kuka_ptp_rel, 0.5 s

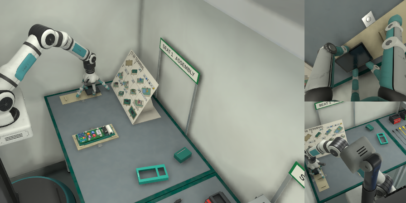R joints -33 53 83 0 44 -57, 581 333 23, 0 0 -100, 0 100 0, 62, tips 0 -38 147, 107 -34 135, 22 32 147, -23 32 147, -104 -34 136. Torso joints 697. Base. Camera 182 -1125 1182, 40 66 -64, 88 -46 7

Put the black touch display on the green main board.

PTP_REL {A1 0.09, A2 -0.80, A3 0.35, A4 0.00, A5 0.44, A6 -0.10}
GRIP(46.6)
SET_middle({middle_x 1.0, middle_y -0.4, middle_z 0.2})
SET_little({little_x 1.0, little_y 0.3, little_z 0.6})
